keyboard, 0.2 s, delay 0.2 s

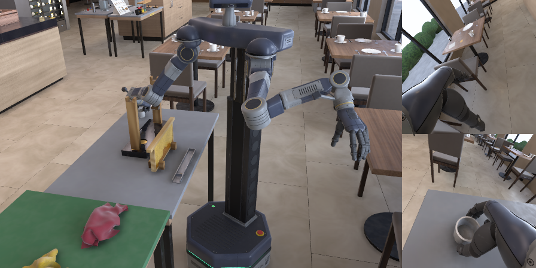R -407 934 2120, -25 94 24, 58 -5 81, 62, tips 15 8 125, 24 85 125, 6 85 125, -10 40 66, -21 39 59. L 475 602 1034, -7 99 -13, -29 10 95, 96, tips 15 12 123, 21 -106 124, 4 -106 125, -13 -107 122, -28 -104 102. Base. Camera 963, -1 46 89, 100 1 0

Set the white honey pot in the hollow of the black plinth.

R> x24 thumb 0 4 0 index 0 -3 0 middle 0 -3 0
